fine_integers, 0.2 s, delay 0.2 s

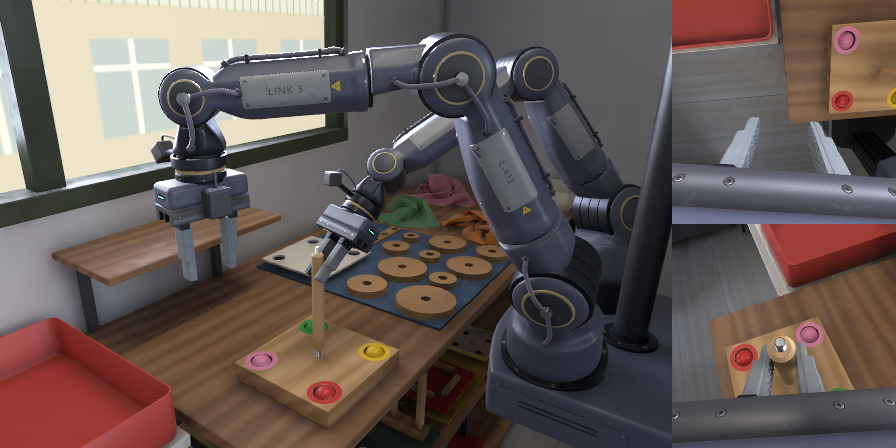R 434 290 210, 20 68 -71, 96 -28 0, 21. L 433 520 309, 0 0 -100, -18 -98 0, 50. Base. Camera -85 923 591, 57 -75 -34, -80 -60 0
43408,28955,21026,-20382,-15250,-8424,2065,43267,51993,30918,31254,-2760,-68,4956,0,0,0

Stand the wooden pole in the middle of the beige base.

43352,29115,20502,-20383,-15257,-8427,0,43256,52009,30913,31260,-2759,-71,4956,4,3,1
